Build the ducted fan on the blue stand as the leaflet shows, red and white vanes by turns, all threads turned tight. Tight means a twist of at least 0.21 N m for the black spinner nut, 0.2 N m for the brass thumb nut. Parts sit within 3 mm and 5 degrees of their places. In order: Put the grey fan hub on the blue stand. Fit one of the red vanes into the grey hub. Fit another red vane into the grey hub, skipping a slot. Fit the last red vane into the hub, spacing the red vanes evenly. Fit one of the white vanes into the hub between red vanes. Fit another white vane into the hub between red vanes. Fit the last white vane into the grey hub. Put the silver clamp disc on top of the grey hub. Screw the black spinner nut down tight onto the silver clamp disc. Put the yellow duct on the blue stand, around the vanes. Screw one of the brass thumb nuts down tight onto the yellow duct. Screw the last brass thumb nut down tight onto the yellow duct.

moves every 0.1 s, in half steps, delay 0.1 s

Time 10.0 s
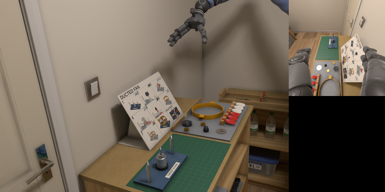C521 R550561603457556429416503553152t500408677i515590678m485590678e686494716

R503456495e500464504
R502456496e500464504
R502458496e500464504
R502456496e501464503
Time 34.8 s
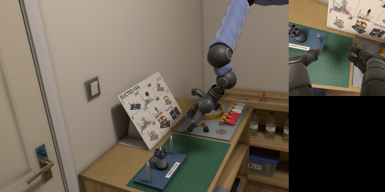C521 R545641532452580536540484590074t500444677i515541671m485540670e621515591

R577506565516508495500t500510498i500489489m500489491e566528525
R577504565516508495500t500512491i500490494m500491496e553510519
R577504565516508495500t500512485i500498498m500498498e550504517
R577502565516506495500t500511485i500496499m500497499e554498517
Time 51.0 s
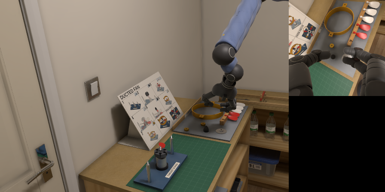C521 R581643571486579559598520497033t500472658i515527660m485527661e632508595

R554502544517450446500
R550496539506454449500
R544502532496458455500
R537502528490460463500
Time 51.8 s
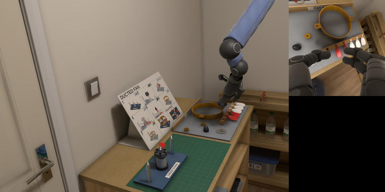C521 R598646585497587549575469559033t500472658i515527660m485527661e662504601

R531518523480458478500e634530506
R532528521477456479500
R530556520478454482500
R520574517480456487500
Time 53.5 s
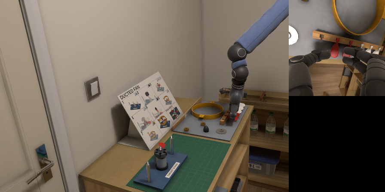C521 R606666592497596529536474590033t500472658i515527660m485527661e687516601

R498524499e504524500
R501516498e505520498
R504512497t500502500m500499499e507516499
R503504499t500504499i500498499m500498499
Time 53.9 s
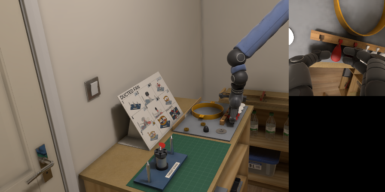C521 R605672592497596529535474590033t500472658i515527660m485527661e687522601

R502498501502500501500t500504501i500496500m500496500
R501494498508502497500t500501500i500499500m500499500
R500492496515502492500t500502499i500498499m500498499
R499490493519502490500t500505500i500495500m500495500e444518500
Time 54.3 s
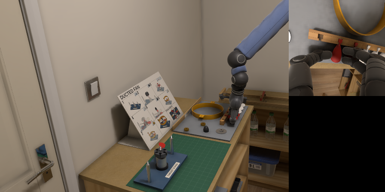C521 R606673592498595531536472589026t500475659i515524660m485524660e686522601

R497490492519502490500t500508500i500492500m500490500e449528498
R499492493t500499500i500499500m500499500
Rt500500498i500500499m500500499
hold
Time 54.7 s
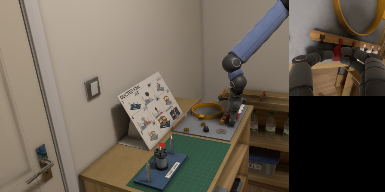C521 R605671592504591541535460585018t500479659i515520660m485518660e677526601

R501496498501500498500t500503499i500497499m500498499
Rt500503500
Rm500497499
Rt500504499i500497500m500497500
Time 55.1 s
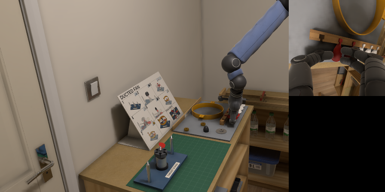C521 R606671592505591541534460585017t500480658i515519659m485519659e675526601

R502492496i500497499
R502488496t500504498i500496499
R502484496m500497499
R502478496t500505498
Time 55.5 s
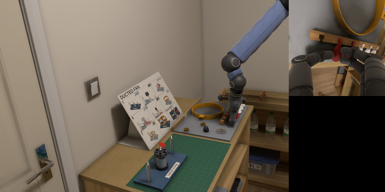C521 R605670592505591541534460585016t500480658i515519660m485519660e676525601

R500472496
R499468497
R501478498t500503498i500497499m500498499
hold
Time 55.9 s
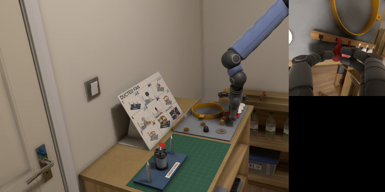C521 R605665592504591541534460585016t500480658i515519660m485519660e678523601

hold
hold
R502480496
R500456496502502501500
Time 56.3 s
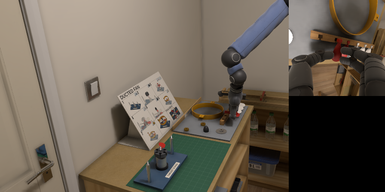C521 R606665592505591541534460585016t500480658i515519660m485519660e679523601

R490422488502510501500
R479402480501520498500
R465420468501526498500
R455452461501530498500e406472499
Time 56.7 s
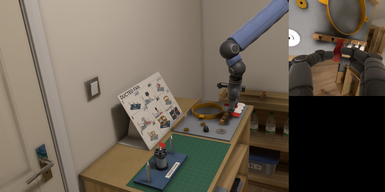C521 R603649589508591541542460581016t500480658i515519660m485519660e675518602

R451468456500530496500
R448470457500530496500e374446486
R441478449502536496500
R432484440501540498500e356456466
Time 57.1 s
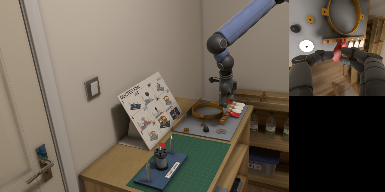C521 R593642581518591538558459570016t500480658i515519660m485519660e649509599

R426492430499542497500e358470460
R413488425499548497500e359480450
R402490415499554497500e360486443
R400496410499556497500e373500441
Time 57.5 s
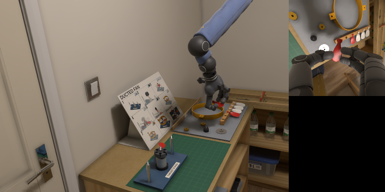C521 R578641568529590532575458551016t500480658i515519660m485519660e626503592

R396488410498556499500e386496438
R402492411496556498500e389476431
R403490414496556498500e390454421
R400488414497556501500e405466423
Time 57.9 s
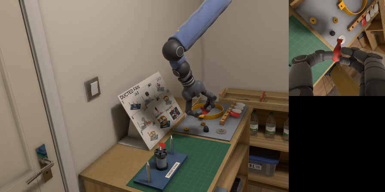C521 R554640547542590514589457512016t500480658i515519660m485519660e593498574

R399490412497556501500e430506443
R401490413497556501500e439514448
R403492414497558501500e446516452
R399492412497558501500e454532458
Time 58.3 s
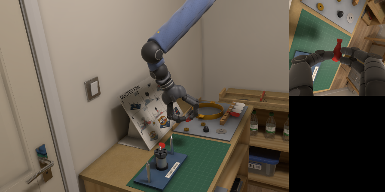C521 R533638528544590495586456476016t500480658i515519660m485519660e578498561

R401492413497558501500e466546471
R402490411496558503500
R402492411496558503500
R404500412496556503500
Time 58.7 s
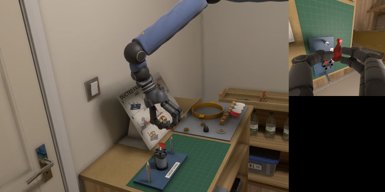C521 R511637509538589475569455443016t500480658i515519660m485519660e572507555

R406510415498556504500
R424540429498546504500
R446566447498532504500
R474568473498516504500
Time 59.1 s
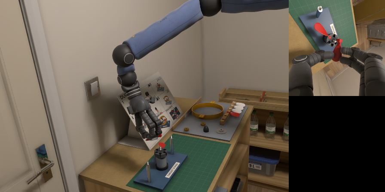C521 R492642493527589462544454423016t500480658i515519660m485519660e567521549

R491550491
R502524501
R504506500
hold
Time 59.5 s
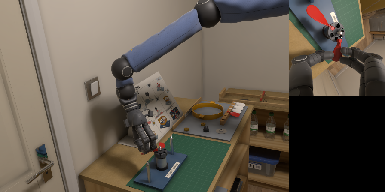C521 R489651491524589461541454422016t500480658i515519660m485519660e567526548

hold
hold
hold
R501500498
hold
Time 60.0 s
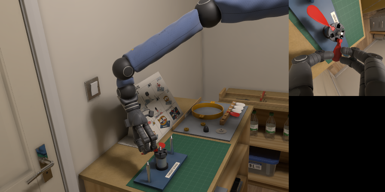C521 R490651491524589461542454421016t500480658i515519660m485519660e567526549

hold
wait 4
R503500499502500501500
R504504497503500504500
R504504497
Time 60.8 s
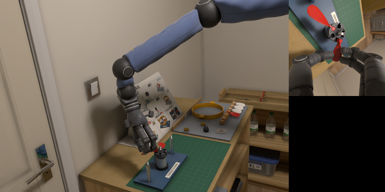C521 R490652491523589461542455421016t500480658i515519660m485519660e568527549

R504502497
R501502498
R501504498
R502506496
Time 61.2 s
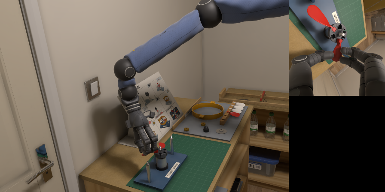C521 R490653491522590462542456421016t500480658i515519660m485519660e568527549

R502506496
hold
hold
hold
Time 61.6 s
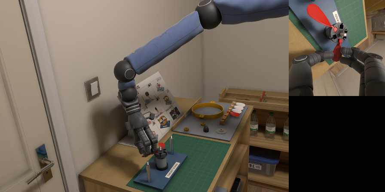C521 R490654491522590462542456421016t500480658i515519660m485519660e568528549

hold
hold
hold
R502496496
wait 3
R501502498
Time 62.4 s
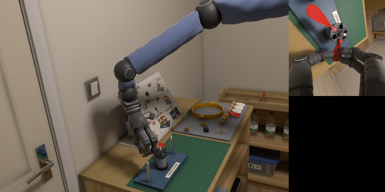C521 R490654491522590462542456421016t500480658i515519660m485519660e568528549

R501508498499500497500
R502508496
R502506496i500498500e491500486
Rt500501500i500499500m500499500e491500491
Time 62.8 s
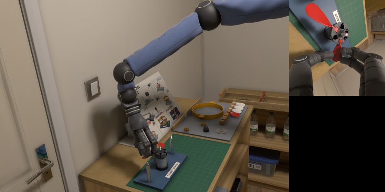C521 R490656491523589461542455421016t500480658i515519660m485519660e567529548

R502496496t500499500i500501500m500501500
Rt500497500i500502500m500503500
Rt500496500i500504500m500504500
Rt500495500i500505500m500505500
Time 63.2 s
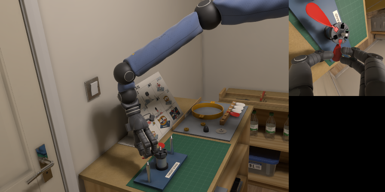C521 R490656491523589461542455421019t500479658i515520660m485520660e567528548

Rt500494500i500506500m500506500
Ri500504500m500504500
hold
hold
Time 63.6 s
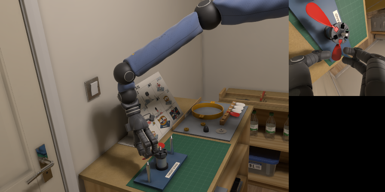C521 R490656491523589461542455421032t500472658i515526660m485526660e567528548

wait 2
R499480502
R499458506501498503500
R507426508502494510500
R526406511506488519500
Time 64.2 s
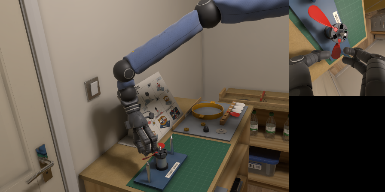C521 R490651492522590462543456421032t500472658i515526660m485526660e569523552

R558420537514474530500
R589456567521458538500e592430595
R604486581530452542500e602438589
R605498584537452542500e598448576
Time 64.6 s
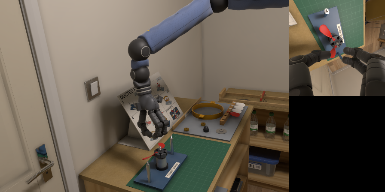C521 R500638500509596474564474428032t500472658i515526660m485526660e583511567

R603502583543454534500e578454554
R601502584549454523500
R599504583547456509500
R599506583546458494500e527492517
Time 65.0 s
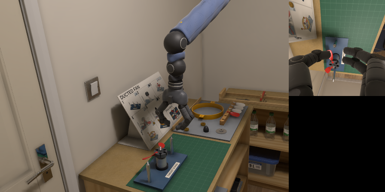C521 R525639522487599508589515457032t500472658i515526660m485526660e603499581

R599506587543460486500e522508514
R602508587543460482500e517508511
R602506587542460479500e509498505
R600506586541460478500e507496504
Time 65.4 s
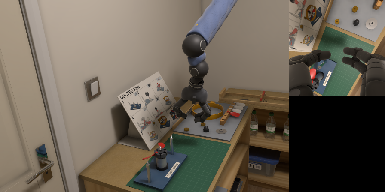C521 R546640541488594533598515491032t500472658i515526660m485526660e609498584

R599506587540460476500e507498504
R599504587538458475500
R601506588534458473500
R600506590531458471500e544506523
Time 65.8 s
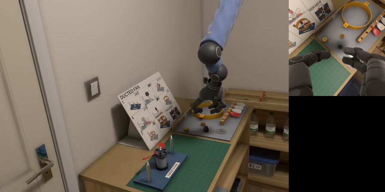C521 R567642560489584553597497524032t500472658i515526660m485526660e615498587

R595506586519460467500
R587504579508462463500
R578502572498464465500
R566500559491468470500e659488544
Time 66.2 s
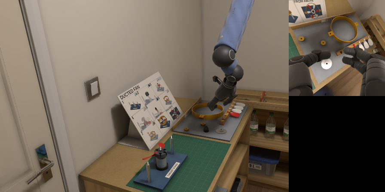C521 R584643577491580559584475547032t500472658i515526660m485526660e629498593

R556498549486472475500e658494535
R550500546485472477500e653504526
R551508545483472480500e663524519
R549514545481472484500
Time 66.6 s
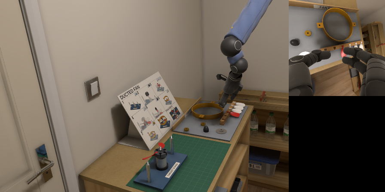C521 R599644590495587549563464569032t500472658i515526660m485526660e669497601

R549518545481472485500
R548526543480472487500
R541556535480474490500
R529582526484478492500
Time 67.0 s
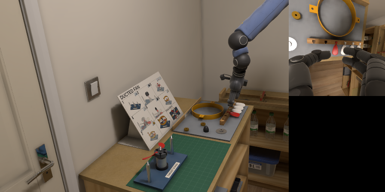C521 R609650599496594535544470585032t500472658i515526660m485526660e694504601

R514574512491488495500e504538502
R504548502
R502520496
Re512514499
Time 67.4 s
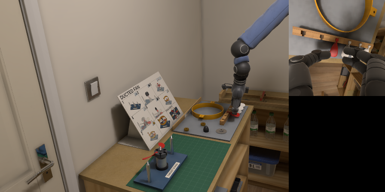C521 R611664602497596529536474589032t500472658i515526660m485526660e693509601

R505496496
hold
hold
hold
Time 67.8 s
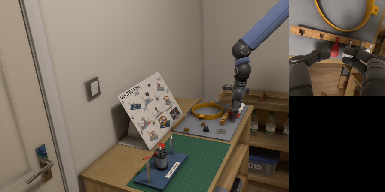C521 R612665602497596529536474589032t500472658i515526660m485526660e694510601

hold
R499496497
R499496497
R499496497
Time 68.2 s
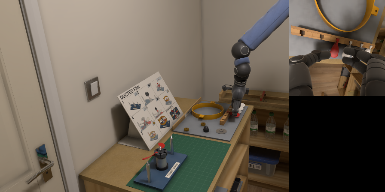C521 R611665602497596529536474589032t500472658i515526660m485526660e694510601

R499496497
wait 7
R502496496
R504496497
hold
hold
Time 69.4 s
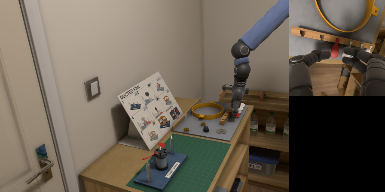C521 R611665602497596529536474589032t500472658i515526660m485526660e694510601

R500498496500498500500
R502512496e499512502
R502524496e497522501
R501528498e496526500
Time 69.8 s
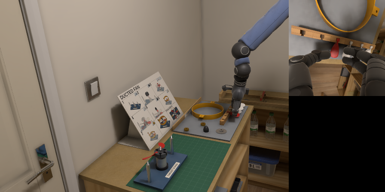C521 R612667602497596529536474590032t500472658i515526660m485526660e693512601

R501524498e498524499
R504518497e504520500
R503510499t500502500e505516498
R503504499t500504499i500499499m500498499e505512498
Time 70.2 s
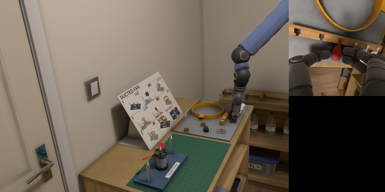C521 R612672602497596529536474590032t500472658i515526660m485526660e693516601

R503500499t500504500i500497500m500496500e509508500
R501494498506500497500t500501500i500499500m500499500e492516498
R500490496515502492500t500501500i500498500m500498500e470522500
R497490492519502490500t500498500i500494500m500495500e456526502
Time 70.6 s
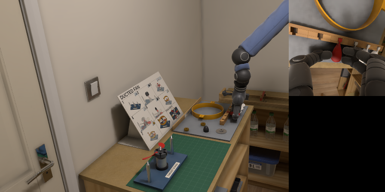C521 R612673603498595531535472589026t500476658i515525660m485524660e693518601

R499490493519502490500i500490500e458524503
Ri500496500m500495500e473518500
Ri500495500m500495500
R501496498503500499500t500501500i500500501m500500499
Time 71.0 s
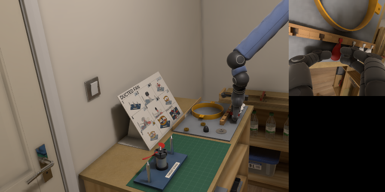C521 R612671602504591541535460585022t500474658i515518660m485519660e686522601

Rt500503500i500499500m500500499
Rt500503499i500499499m500500499
hold
Rt500503499i500497499m500497500
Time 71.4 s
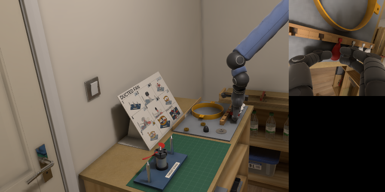C521 R612671602504591542534459585019t500476658i515517660m485518659e685522601

R502492496
R502488496
R500482496t500503500i500496499
R500478496i500495498m500499500
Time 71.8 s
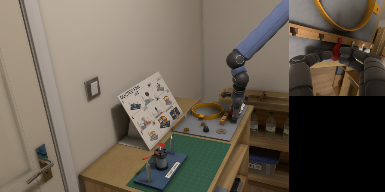C521 R612670602504591542534459585017t500477658i515517660m485515659e686522601

R501472498t500504499
R501470498i500495498m500498500
R501478498
hold
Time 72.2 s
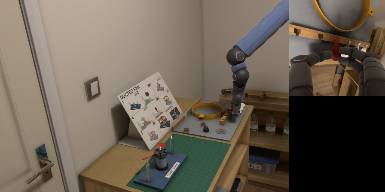C521 R612666602504591542534459585014t500478658i515515660m485514659e688521601

hold
hold
R502480496
R500458496
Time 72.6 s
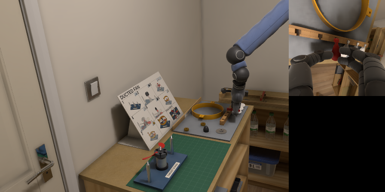C521 R612665602504591542534459585013t500478659i515515660m485513659e689520601

R493426487500502500500
R483404476501504498500
R459408449499506497500e451474504
R436428424500508496500e396476509
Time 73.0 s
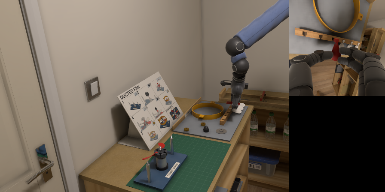C521 R610649599504591542536460584013t500478659i515515660m485513659e688515601

R421456409502508496500e361486502
R419480404502508496500e347490495
R423492406502508496500
R428492409500508496500
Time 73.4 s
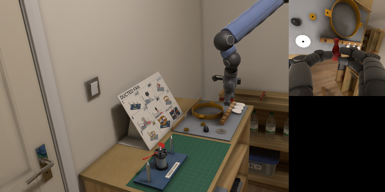C521 R593641581508591542540459582013t500478658i515515660m485513659e657512601

R432492410499508497500e347460465
R430490409501508498500e348458455
R426490408501508498500e355472450
R421490405499508497500e362484440
